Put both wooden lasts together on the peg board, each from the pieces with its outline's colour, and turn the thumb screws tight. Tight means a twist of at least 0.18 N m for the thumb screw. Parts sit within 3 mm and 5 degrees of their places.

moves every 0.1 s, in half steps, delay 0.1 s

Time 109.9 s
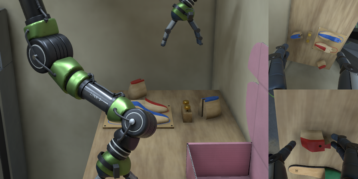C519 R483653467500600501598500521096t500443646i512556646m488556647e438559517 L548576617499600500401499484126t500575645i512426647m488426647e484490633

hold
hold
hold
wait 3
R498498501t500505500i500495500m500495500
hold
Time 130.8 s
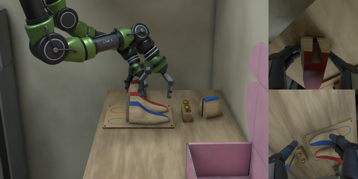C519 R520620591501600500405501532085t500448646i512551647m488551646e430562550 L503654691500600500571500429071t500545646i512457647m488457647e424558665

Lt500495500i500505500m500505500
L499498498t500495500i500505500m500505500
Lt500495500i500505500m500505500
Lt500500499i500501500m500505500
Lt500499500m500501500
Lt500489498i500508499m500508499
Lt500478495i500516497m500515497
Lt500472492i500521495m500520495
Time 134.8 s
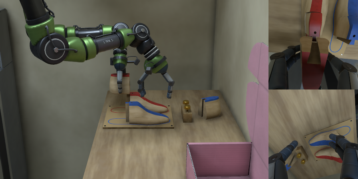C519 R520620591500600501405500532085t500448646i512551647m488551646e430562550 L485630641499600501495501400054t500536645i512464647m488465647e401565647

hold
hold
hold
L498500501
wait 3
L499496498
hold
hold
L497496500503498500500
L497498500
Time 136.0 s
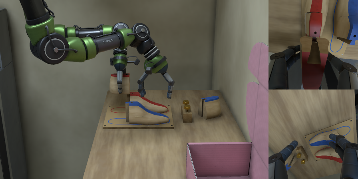C519 R520620591500600501405500532085t500448646i512551647m488551646e430562550 L485630642499600501495501400054t500536645i512464647m488465647e401565647

L497500500
L499502498
L499504498
L499506498
L497510500
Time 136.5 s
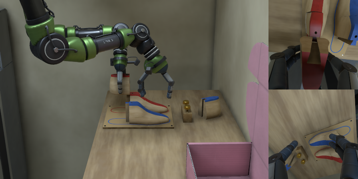C519 R520620591500600501405500532085t500448646i512551647m488551646e430562550 L485631642499600503496503400054t500536645i512464647m488465647e401565647

L497510500
L497512500
L499512498
L500512500
L500512500
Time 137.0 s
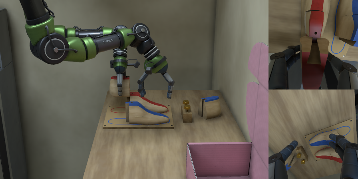C519 R520620591500600501405500532085t500448646i512551647m488551646e430562550 L485634642499600503496503400054t500536645i512464647m488465647e401565647

L498512501
L498512501
L500512503
L501512502
L500512503
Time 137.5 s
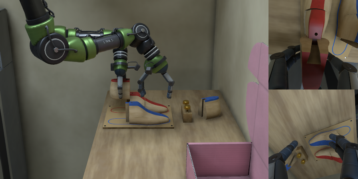C519 R520620591500600501405500532085t500448646i512551647m488551646e430562550 L485637642499600503496503400054t500536645i512464647m488465647e402565647

L500514503
L500512503
L500512503
L498512501
L500512500
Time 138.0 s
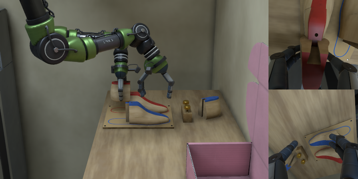C519 R520620591500600501405500532085t500448646i512551647m488551646e430562550 L486640643499600503495503400054t500536645i512464647m488465647e403565648

L499512498
L499514498
L499514498
L500512500
L498512501
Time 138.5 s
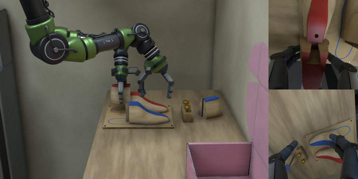C519 R520620591500600501405500532085t500448646i512551647m488551646e430562550 L486643643499600503495503400054t500536645i512464647m488465647e404565648

L497512500
L500514500
L499514498
L499512498
L499512498
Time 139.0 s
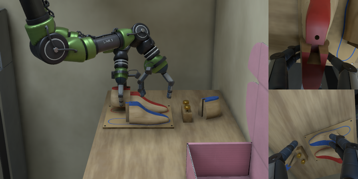C519 R520620591500600501405500532085t500448646i512551647m488551646e430562550 L486646643499600503495503400054t500536645i512464647m488465647e405564648

L499512498
L499512498
L499512498
L497514500
L497514500
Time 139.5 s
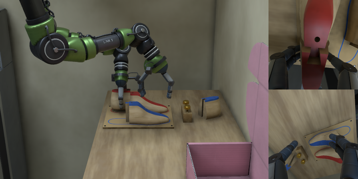C519 R520620591500600501405500532085t500448646i512551647m488551646e430562550 L486649643499600503495503400054t500536645i512464647m488465647e406564648

L497514500
L499512498
hold
hold
hold
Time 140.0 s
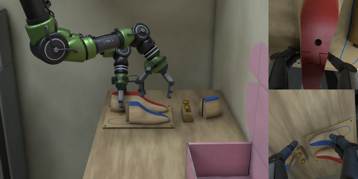C519 R520620591500600501405500532085t500448646i512551647m488551646e430562550 L486652643499600503496503400054t500536645i512464647m488465647e407564648

hold
L498500501499502498500
L500500503
L500502503
L500504500
L500504500
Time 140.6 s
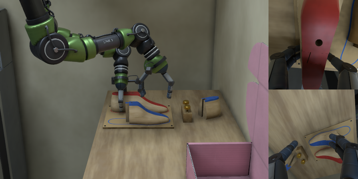C519 R520620591500600501405500532085t500448646i512551647m488551646e430562550 L486652643500600502495502400054t500536645i512464647m488465647e407564648

hold
hold
L500498500
hold
hold
hold
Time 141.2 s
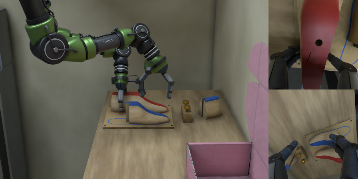C519 R520620591500600501405500532085t500448646i512551647m488551646e431562550 L486652643499600502495502400054t500536645i512464647m488465647e407564648

L497498500
hold
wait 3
R499492498 L500502500t500486497i500511498m500511498
R498482497 L500506500t500501500i500501500m500501500
R498460497 Lt500501500i500499500m500499500
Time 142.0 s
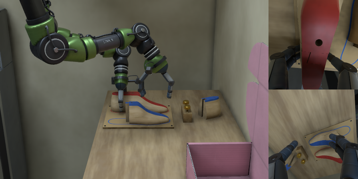C519 R520620591500600501405500532085t500448646i512551647m488551646e430562550 L486652643500600502495502400055t500536644i512464647m488465647e407564648

R498436497 Lt500502500i500497500m500497500
R498408497 Lt500503500i500496500m500496500
R498388497 Lt500508500i500492500m500491500
R495386496 L498490501t500509501i500492500m500491500
R495394496498500501500 L497478500
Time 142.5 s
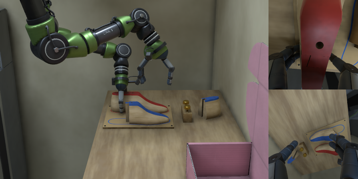C519 R520604590501600501405500532085t500448646i512551647m488551646e431562550 L486653643500600502495502400068t500543645i512457647m488458647e408564648

R493420498 L497452500t500503501
R496444498 L498426501i500499500
L500398510500496500500
R499486498 L499384526500488500500
L502384553500474500500
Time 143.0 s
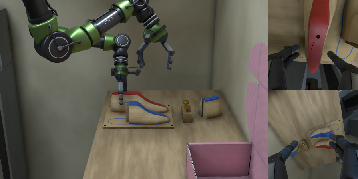C519 R520591590500600500405500532085t500448646i512551647m488551646e433561552 L486640644500600502496502400077t500548646i512454647m488454647e404565648

L502392580500460500500
L506410607498446501500
L508424626498438501500
L511438636498432501500
L511444641500430500500
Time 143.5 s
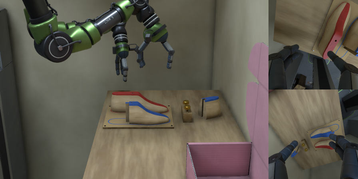C519 R520590590500600500405500532085t500448646i512551647m488551646e434561552 L488620666499600500532501405077t500548646i512454647m488454647e402565650

L511448641500430500500
L512450638502432499500
R496498498 L510454629502436499500
L510460615502444499500
L505468585500458500500
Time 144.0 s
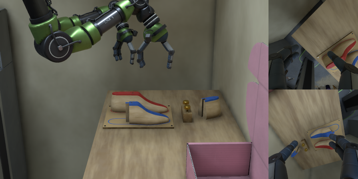C519 R520590590500600500405500532085t500448646i512551647m488551646e433561552 L490610693500600499572500430077t500548646i512454647m488454647e407564656

L503478558500470500500
L500488530
hold
hold
L499496498
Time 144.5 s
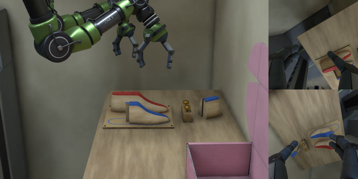C519 R520590590500600500405500532085t500448646i512551647m488551646e433561552 L491608701500600499580500440077t500548646i512454647m488454647e409563659

hold
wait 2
B500500499
B500500493
B501500482
B502500468
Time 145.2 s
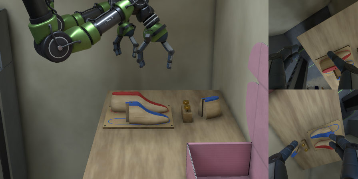C519 R520590588500600500406500534085t500448646i512551647m488551646e433561551 L492607699500600499579500439077t500548646i512454647m488454647e411563658

B503500456
B504500445
B505501437
B505501430
B505500426
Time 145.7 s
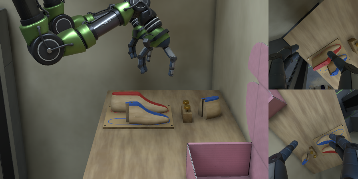C519 R519590566500600500413500549085t500448646i512551647m488551646e428561544 L511607680500600499568500427077t500548646i512454647m488454647e423563653

B505500424
B505500425
B505500429
B505500435
B504501443
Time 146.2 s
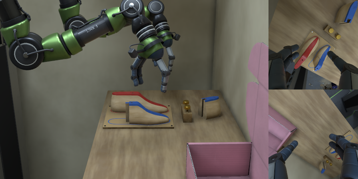C519 R510590529500600500429500571085t500448646i512551647m488551646e416561533 L534607641499600500545500411077t500548646i512454647m488454647e442563640

B503501453
B502500465
B501500477
hold
hold
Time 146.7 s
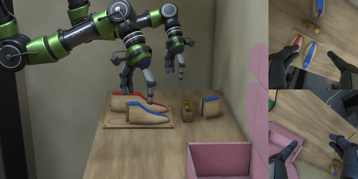C519 R501590510500600500442500581085t500448646i512551647m488551646e408561529 L542607617499600500531500405077t500548646i512454647m488454647e451563630

hold
hold
hold
hold
hold
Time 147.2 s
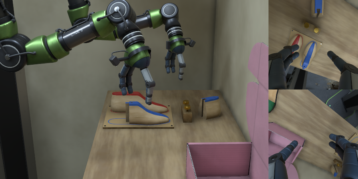C519 R501590510500600500442500581085t500448646i512551647m488551646e408561529 L542607616499600500530500405077t500548646i512454647m488454647e451563630

hold
R497508500e502508499 L497506500e503508500
R497522500e502524499 L497522500e503524500
R497542500e502540499 L497542500e503540500
R497558500e500550500 L497558500e500550500
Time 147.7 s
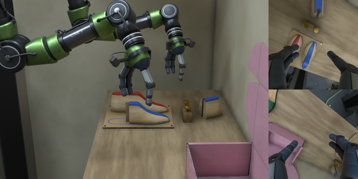C519 R501592510500600500442500581085t500448646i512551647m488551646e408562529 L542609616499600500530500405077t500548646i512454647m488454647e451564630

R497564500e498554501 L497564500e500554500
R497562500e500554500 L497562500e500554500
R497554500e502554499 L497554500e503554500
R497552500e502554499 L497552500e503554500
R497552500e503554500 L497550500e503554500
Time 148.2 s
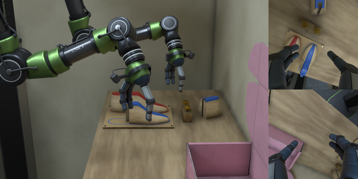C519 R501605510500600500442500581085t500448646i512551647m488551646e408575529 L542622616499600500530500405077t500548646i512454647m488454647e451577630

R497550500e503554500 L497548500e503554500
R497540500e507552500 L497540500e504554499
R497524500e507538500 Le504538499
hold
hold
